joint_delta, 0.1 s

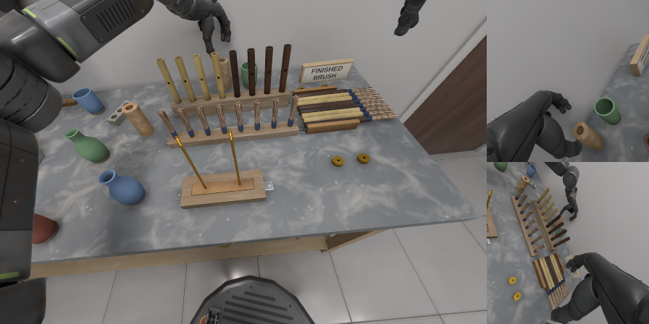R joints 152 49 -91 101 104 -79 7, 535 -177 259, 19 -18 -97, 70 71 0, 83, tips 15 -3 124, 24 96 126, 7 96 126, -10 40 66, -21 39 60. L joints 126 31 -96 59 88 -52 16, 797 204 132, 20 -5 -98, -94 25 -21, 63, tips 15 -7 124, 24 -85 125, 6 -86 125, -10 -40 66, -22 -40 59. Torso joints 81. Base. Camera 251 17 360, 54 15 -83, 18 -98 -7

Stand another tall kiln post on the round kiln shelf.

R500500500500500500500499t500501500i500499500m500499500r500500500l500500500 L493503499506494507505494t500495500i500505500m500505500r500500500l500500500 B500500500
